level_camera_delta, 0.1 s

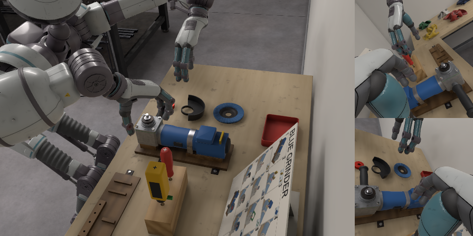R -139 594 692, 1 100 1, 82 -1 57, 85, tips 21 5 153, 34 111 155, 10 111 154. L -25 596 937, -7 98 -19, 26 20 94, 86, tips 21 -5 153, 34 -111 155, 9 -111 154. Base. Camera 817, -6 65 76, 100 9 0

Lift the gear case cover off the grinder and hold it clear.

R491519553501470500501t500500500i500499500m500500500 L500500500500500500501t500500500i500500500m500500500 B500500500
